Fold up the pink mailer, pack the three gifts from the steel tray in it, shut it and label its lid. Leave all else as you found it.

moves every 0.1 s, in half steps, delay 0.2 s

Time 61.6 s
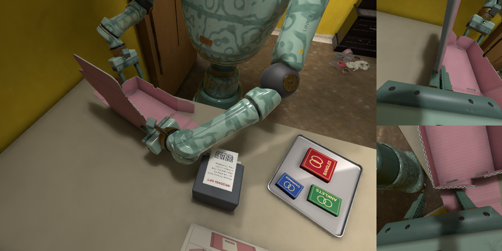C553 R435631408522594473435494424068e443583492 L454623346430538560562493578002e554577344

R537498475
R537498479499500498460
R527496481499500498460
R518494484500498500482
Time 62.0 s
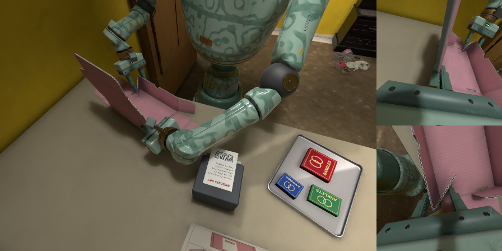C553 R443631403522594473435493424033e446586487 L454623346430538560563493577002e554577344

R513494490
R511496496
hold
hold
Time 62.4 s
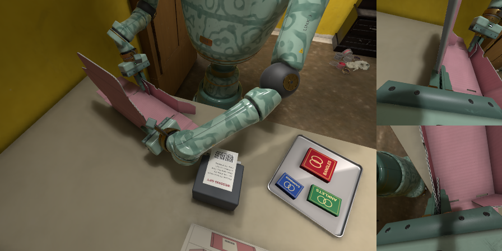C553 R446630401522594474435494424008e447587486 L455623346431539561564493577002e553577344

hold
hold
hold
hold
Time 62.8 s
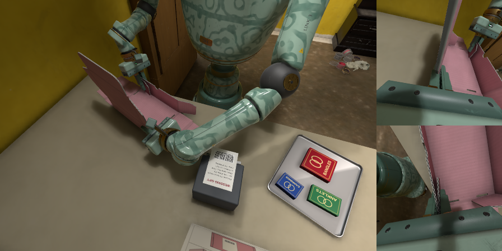C553 R447630401521594473434494425008e447587486 L455623346431539561564493577002e554577344

hold
R497498488497498499540
R489496478497498499540
R484494470497498499540
R478492476500500500528
R481468486499510503500
R489438500499526503500e487492505
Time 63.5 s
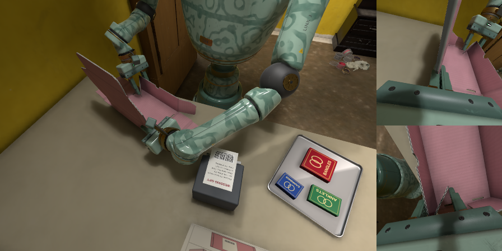C553 R444630396522594473435494425050e445586481 L455623346430539561563493577002e553577344

R483412522499542503500e481486527
R471404546497554503500e472476550 L500502500
R455426578497560503500e479468583 L505494491493498503500
R443458606501560504500e491462609 L513482480494496507500
